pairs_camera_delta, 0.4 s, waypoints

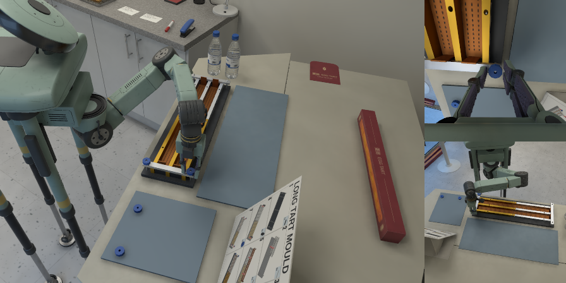R -72 93 1135, -5 72 69, 98 16 -9, 33. Base. Camera 933, 5 -72 -69

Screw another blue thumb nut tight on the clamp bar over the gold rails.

position x=+1 y=-1 z=+0 rotation rx=-0.1 ry=+0.2 rz=+0.2 grip=-33 | base forward=+0 left=+0 turn_left=+0.0
